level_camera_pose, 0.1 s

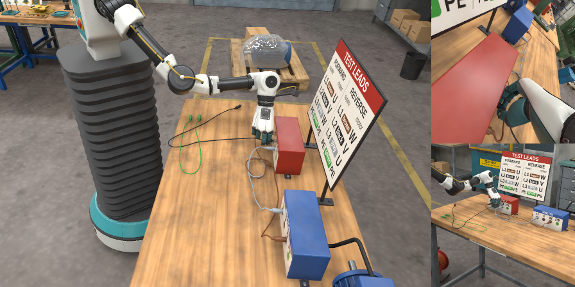R 206 727 979, 2 98 20, -12 20 -97, 7, tips 13 36 124, 23 59 125, 7 57 125, -10 40 62, -21 39 56. Base. Camera 780, 1 61 79, 100 -2 0
R551682495502598520488520403007t500500500i500500500m500500500r500500500l500500500 B500500500

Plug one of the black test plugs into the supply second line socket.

R554681495504598520483520404000t504518494i498491497m499491496r500500497l500500498
